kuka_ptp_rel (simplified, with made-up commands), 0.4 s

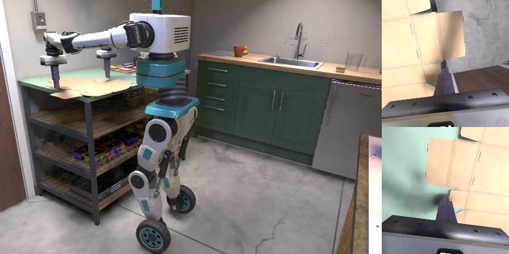R joints 99 32 -116 76 -77 71 -130, 552 -224 884, 0 0 -100, 18 98 0, 0. L joints 79 11 -75 44 -107 91 -160, 620 146 883, 0 0 -100, 18 98 0, 0. Torso joints 376. Base. Camera -658 1364 1307, 33 -87 -37, -93 -37 5

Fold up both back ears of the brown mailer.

R: PTP_REL {A1 -1.63, A2 -0.34, A3 -0.29, A4 -0.55, A5 -0.79, A6 -1.44, A7 0.06}
L: PTP_REL {A1 -1.11, A2 -0.45, A3 -0.43, A4 -0.95, A5 -0.33, A6 -1.47, A7 -0.37}
